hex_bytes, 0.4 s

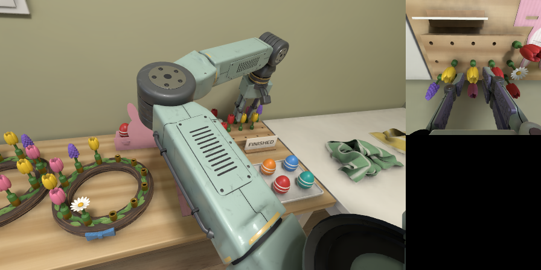R 176 357 652, -7 96 25, -96 0 -28, 36. Camera 455, 4 58 81, 100 -8 0

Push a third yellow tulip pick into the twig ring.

83C8008DA800800800D37
